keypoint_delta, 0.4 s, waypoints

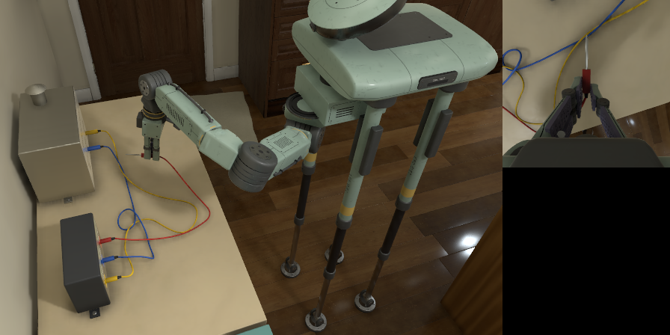R -270 894 997, -15 99 0, 4 0 100, 13. Base. Camera 1859, 2 69 72, 100 -3 0

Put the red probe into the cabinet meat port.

R426533541506500500491500472 B500500500
